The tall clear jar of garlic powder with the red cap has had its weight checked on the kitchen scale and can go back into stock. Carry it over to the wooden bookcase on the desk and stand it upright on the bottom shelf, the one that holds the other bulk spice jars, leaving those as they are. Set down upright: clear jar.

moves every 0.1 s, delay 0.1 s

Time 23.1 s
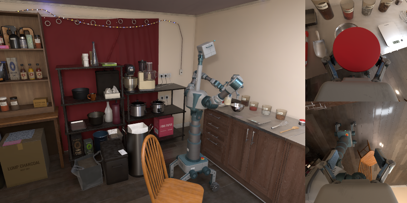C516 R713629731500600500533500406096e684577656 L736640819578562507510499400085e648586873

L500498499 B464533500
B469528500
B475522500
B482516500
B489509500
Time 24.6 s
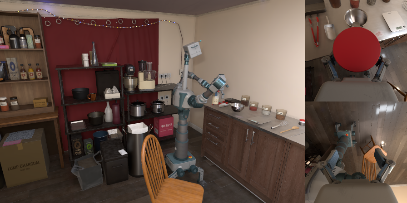C516 R679629738500600500534500406096e648577664 L701640826578562508511499401085e610586881

B467500504
B463500504
B460500505
B458500505
B455500505
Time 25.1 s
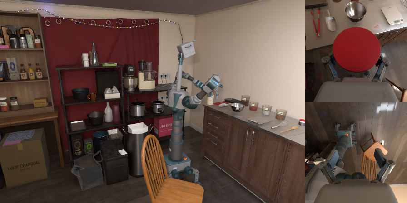C516 R661629732500600500536500407096e632577659 L682640820578562510512499401085e591586874

B452500506
B449500507
B446500507
B443499507
B441499507
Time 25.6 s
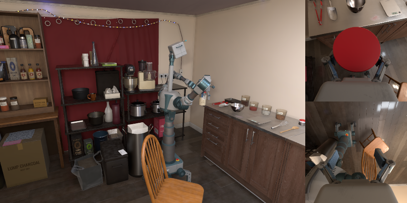C516 R636629725500600500538500407096e610577650 L655640813578562511515499401085e564586865

B440500507
B437500508
B435500508
B433500508
B431500508
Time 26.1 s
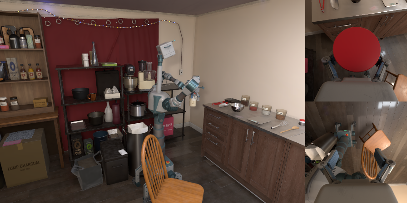C516 R605629714500600500540500409096e582577639 L622640803577562514518499402085e530586852

B430499509
B429499509
B428500509
B427500509
B425499509
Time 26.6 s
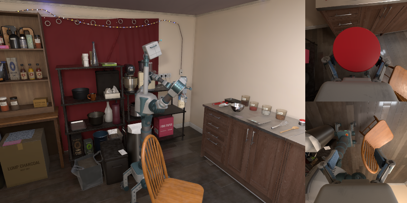C516 R571629701500600500543500410096e550577625 L584640790577562516521499402085e491586837

B424499509
B425500509
B424500509
B424500510
B423499510
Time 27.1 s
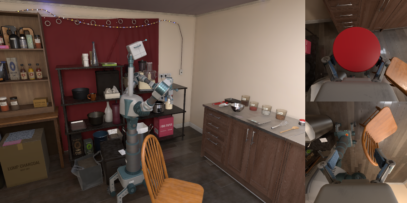C516 R534629685500600500547500412096e517577609 L545640775576562519524499403085e450586819

B424499509
B423500509
B424500509
B425499509
B426499509
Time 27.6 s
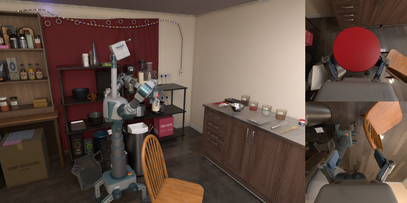C516 R498629668500600500550500413096e483577592 L505640758576562522528499404085e409586799

B427500509
B427500509
B429499509
B431499509
B432500509
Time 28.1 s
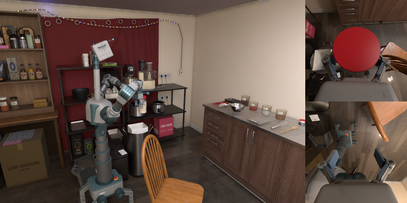C516 R465629651500600500553500415096e452577574 L469640741575562524531499405085e371586778

B433500508
B436500508
B438500508
B439500507
B441499507
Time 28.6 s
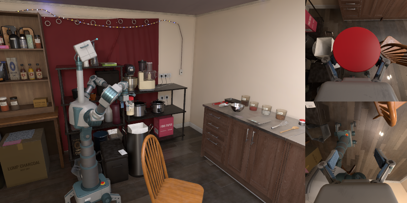C516 R435629635500600500555500417096e425577558 L437640726574562526534499406085e337586759

B445499507
B447500507
B449500506
B452500506
B455500505
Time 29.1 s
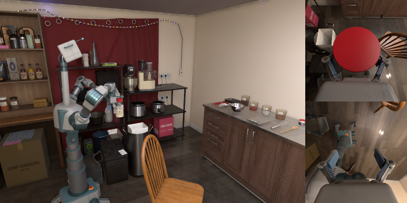C516 R411629621500600500557500418096e402577543 L410640711573562528536499407085e310586742

B458500505
B461500505
B464500504
B467500504
B471500504
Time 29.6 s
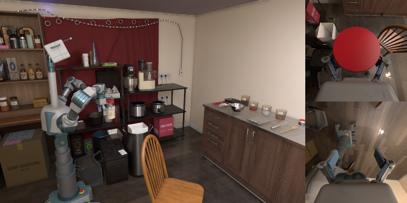C516 R394629610500600500559500419096e385577531 L391640700573562530538499407085e289586729

B475500503
B477500503
B481500502
B484500502
B488500502
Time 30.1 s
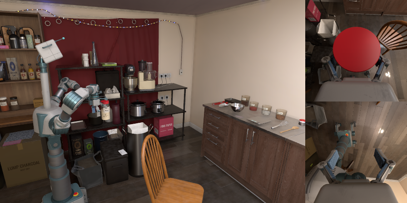C516 R383629603500600500560500420096e375577524 L380640694573562530539499408085e277586721

B492500501
B495500500
B498501501
B499506507
B499514518
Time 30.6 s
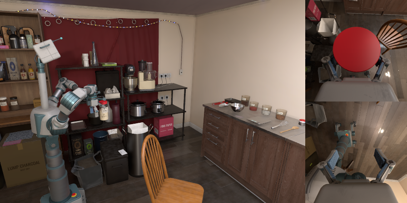C516 R381629602500600501560500420096e372577522 L377640692572562531540500408085e273586718

B498523529
B497532539
B495541548
B494547557
B493552564
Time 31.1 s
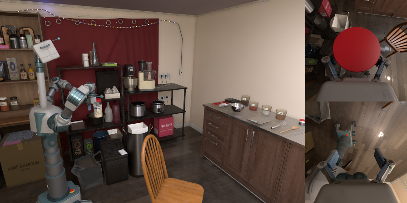C516 R369629627499600501571501429096e371575545 L352640715567562541552500415085e247586726

B492557571
B491560576
B490561578
B490562578
B490562578
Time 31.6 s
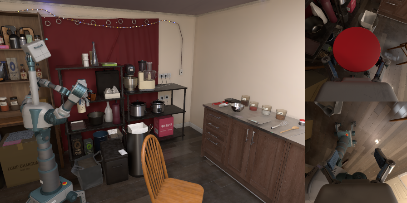C516 R333629670500600500587500451096e359576589 L293640751554562557573499432085e192586732

B491562577
B491558572
B492555568
B493549561
B495542552
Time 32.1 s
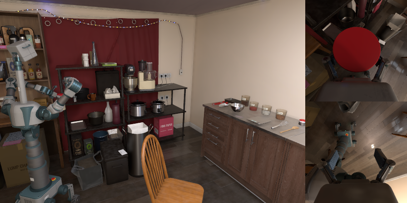C516 R288629701500600500597500477096e336577631 L227640768536562570589499455085e136586722

B496534543
B497527534
B498518523
B499509511
hold
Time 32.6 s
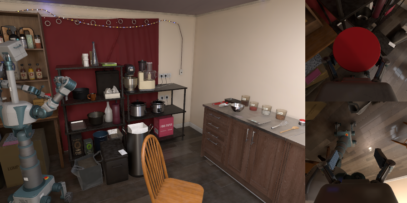C516 R263629711500600500599500490096e319577650 L194640770527562574594499467085e108585711

hold
hold
hold
hold
hold
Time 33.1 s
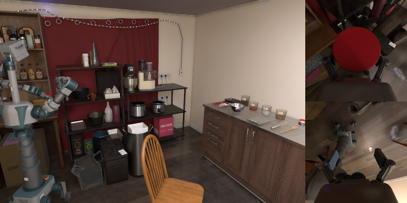C516 R265629711499600500599501490096e318577651 L196640770526562574594500467085e106585710

L498498498 B503502503
B510506510
R499499500 L499498500 B520513519
B530520528
B538527535
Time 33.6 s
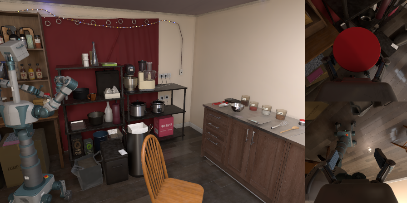C516 R260629719499600501600501494096e314576659 L188639774523561575596500471085e101586712

B545532542
B549536547
B552537549
B552537550
B550536549
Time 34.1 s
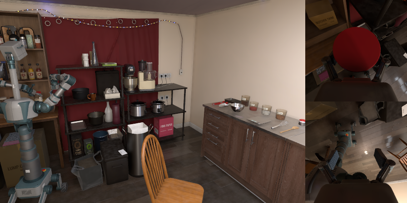C516 R226629755500600500599500511096e292576703 L146640798511562578599499487085e073586720

B546533545
B542529540
B535524533
B526518525
B516511515
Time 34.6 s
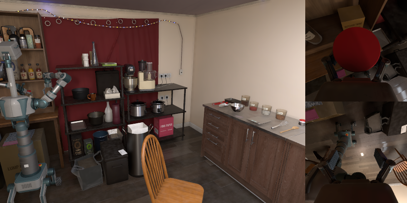C516 R193629782500600500597500526096e267577741 L108640812499562579600499502085e048585724

hold
hold
hold
hold
hold
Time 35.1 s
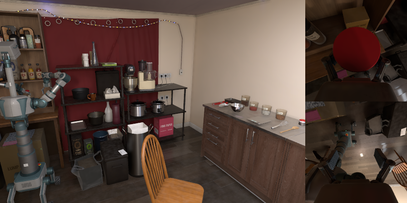C516 R191629784499600500596500528096e263577748 L106639812497561579600500504085e044585725

hold
hold
hold
hold
hold
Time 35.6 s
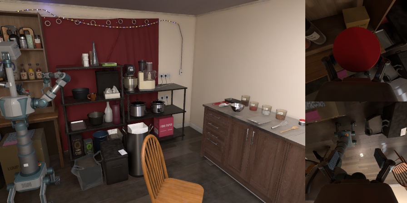C516 R190629784500600500596500527096e262577748 L105640813497562579600499504085e043586725

L495500502500499500500
L489504505500497500500
L479509511500495500500
L470514517500492500500
L464518521500490500500
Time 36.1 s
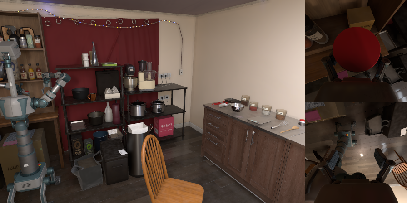C516 R191629784500600500596500527096e262577748 L098643817493562578600499510085e042588726

L462518524501490501500
L464516528501492501500e500513513
L470513530500494500500
L477509533
L481507536
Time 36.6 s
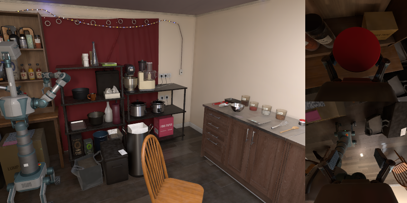C516 R190629784500600500596500527096e262577748 L080653833481562576597500524085e040595732

L482505537
L483505537
L484505537e513513522
L485504536e515513522
L487504530e513514519
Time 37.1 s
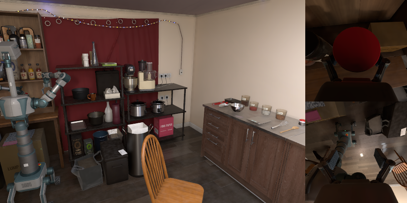C516 R190629784500600500596500527096e262577747 L070658854481562576597500524085e045603742

L490506522e510514516
L494506514e508511512
L497504508
L499501503
hold
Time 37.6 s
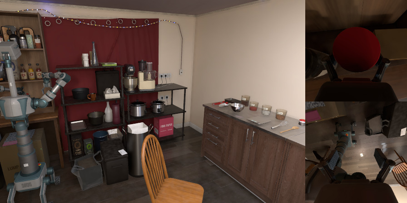C516 R190629784500600500596500527096e262577747 L065663864481562576597500524085e049609749

hold
hold
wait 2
L500499498
L500501498e499507503
L500502498e497510502
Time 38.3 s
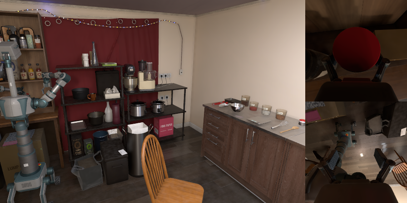C516 R191629784500600500596500527096e262577747 L065663864481562576597500524085e049609749

L500502498e498510503
L500502498e499509503
L500501498
L500502497
L501502497
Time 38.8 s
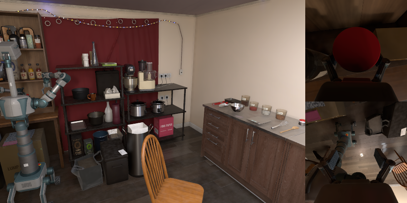C516 R191629784500600500596500527096e262577747 L065665864481562576597500524085e048612750

L500497498
hold
hold
hold
hold
hold
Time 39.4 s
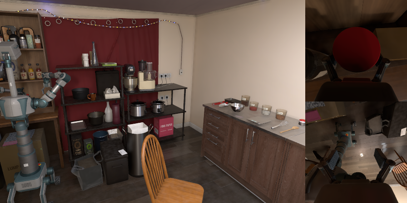C516 R191629784500600500596500527096e262577747 L065665864481562576597500524085e048612749

L500498498501500500510
hold
L499499498500500501500
L499499498
hold
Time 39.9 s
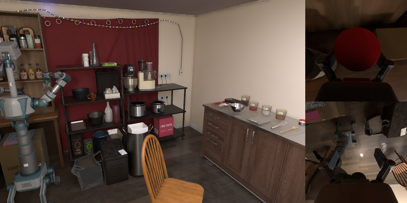C516 R191629784500600500596500527096e262577747 L065665864481561577597500524096e047612749

L501498494
L502496488
L504492479
L506490472
L508488465
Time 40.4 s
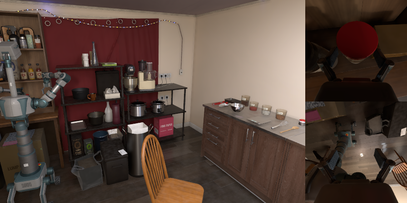C516 R191629784500600500596500527096e262577747 L067663858480561577597501524096e045610746

L508487460
L509486456
L511485453e487485475
L511485455
L510487459
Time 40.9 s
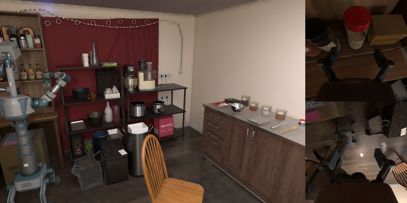C516 R190629784500600500596500527096e262577747 L073656836481560577597501524096e037604733

L507491469
L504494480
L502496490
hold
hold
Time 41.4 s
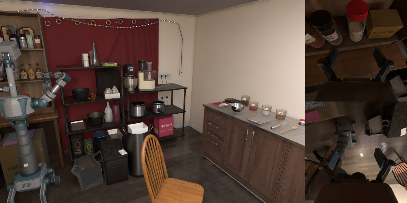C516 R190629784500600500596500527096e262577748 L075653824481561577597500524096e033600725

hold
hold
hold
hold
hold
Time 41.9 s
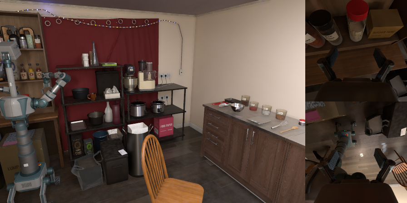C516 R190629784500600500596500527096e262577748 L075653824481561577597501524096e033600725

hold
hold
hold
hold
hold
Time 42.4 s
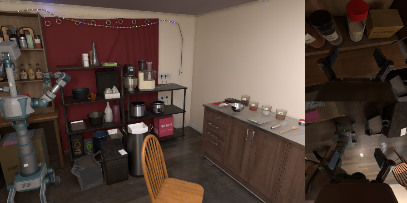C516 R190629784500600500596500527096e262577748 L075653824481561577597501524096e033600725

done
